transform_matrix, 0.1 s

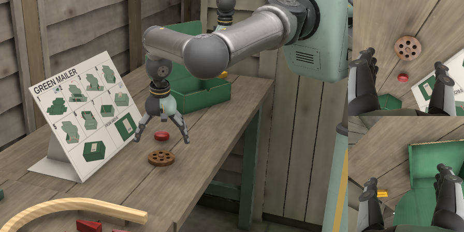R 569 -128 154, 0 0 -100, 9 100 0, 126, tips 0 -76 145, 23 74 147, 0 74 146, -23 74 147. L 319 447 82, 8 -12 -99, 65 76 -4, 126, tips 0 76 145, 23 -74 146, 0 -74 146, -23 -74 146. Base. Camera -632 1334 702, 66 -65 -39, -70 -71 1
right matrix: -0.996 0.087 0.005 0.569 0.087 0.996 0.002 -0.128 -0.005 0.002 -1.000 0.154; gripper: 0.126; thumb: 0.000 -0.076 0.145; index: 0.023 0.074 0.147; middle: 0.000 0.074 0.146; ring: -0.023 0.074 0.147
left matrix: -0.753 0.653 0.078 0.319 0.644 0.757 -0.116 0.447 -0.135 -0.037 -0.990 0.082; gripper: 0.126; thumb: 0.000 0.076 0.145; index: 0.023 -0.074 0.146; middle: 0.000 -0.074 0.146; ring: -0.023 -0.074 0.146
base: 0.000 0.000 0.000

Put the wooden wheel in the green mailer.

right matrix: -0.999 -0.035 0.005 0.567 -0.035 0.999 -0.011 -0.140 -0.004 -0.011 -1.000 0.153; thumb: 0.000 -0.074 0.145; middle: 0.000 0.072 0.146; ring: -0.023 0.074 0.146
left matrix: -0.751 0.659 0.052 0.320 0.654 0.752 -0.081 0.446 -0.092 -0.027 -0.995 0.073; thumb: 0.000 0.074 0.145; index: 0.023 -0.073 0.146; ring: -0.023 -0.072 0.146
